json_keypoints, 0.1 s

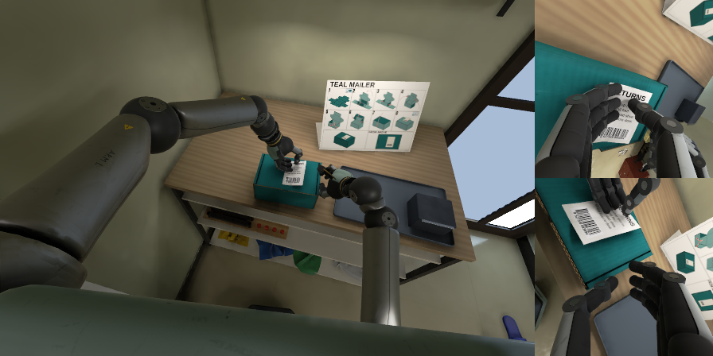R 593 -150 968, 62 24 -75, 75 -45 48, 15, tips 0 -17 145, 23 16 147, 0 16 146, -23 15 146. L 676 -32 955, 10 -46 -88, 16 -87 47, 9, tips 0 15 145, 23 -12 146, 0 -12 146, -23 -13 147. Base. Head 6 54. Camera 126 7 1620, 58 6 -82, 10 -99 0
{"right": {"points": [518.5, -179.1, 1057.5, 579.9, -142.3, 959.6, 606.4, -158.1, 976.6], "thumb": [0.0, -17.4, 144.8], "index": [23.0, 16.1, 146.6], "middle": [0.0, 15.6, 146.2], "ring": [-23.0, 15.2, 146.5]}, "left": {"points": [663.4, 23.5, 1061.1, 677.9, -44.8, 962.3, 673.3, -19.4, 948.5], "thumb": [0.0, 15.2, 144.9], "index": [23.0, -11.7, 146.0], "middle": [0.0, -11.8, 146.1], "ring": [-23.0, -13.1, 146.5]}, "base": [0.0, 0.0, 0.000], "head": [0.100, 0.951]}

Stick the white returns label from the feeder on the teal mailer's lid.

{"right": {"points": [530.7, -207.0, 1052.7, 586.5, -165.8, 953.2, 615.1, -175.1, 971.7], "thumb": [0.0, -17.6, 145.0], "index": [23.0, 16.1, 146.3], "middle": [0.0, 15.7, 146.2], "ring": [-23.0, 14.4, 146.2]}, "left": {"points": [663.7, 23.3, 1057.8, 677.8, -47.3, 960.3, 672.3, -17.7, 944.1], "thumb": [0.0, 16.0, 145.0], "index": [23.0, -20.2, 148.9], "middle": [0.0, -16.2, 147.7], "ring": [-23.0, -9.5, 145.2]}, "base": [0.1, 0.0, 0.000], "head": [0.098, 0.950]}
